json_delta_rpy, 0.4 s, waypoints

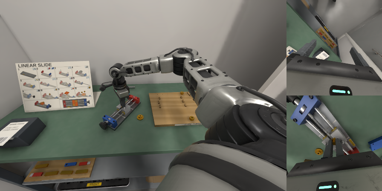R 502 -263 66, 1 0 -100, 98 -20 1, 11. L 420 262 301, 0 0 -100, 0 100 0, 110. Base. Head -43 36. Camera 104 -60 444, 59 -55 -59, -68 -73 0

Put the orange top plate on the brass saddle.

{"right": {"position": {"x": 0.0, "y": 0.0, "z": -1.0}, "grip": 0.23}, "left": {"position": {"x": 0.1, "y": 0.0, "z": 0.0}}, "base": {"forward": -0.1, "left": 0.0, "turn_left": 0.0}}
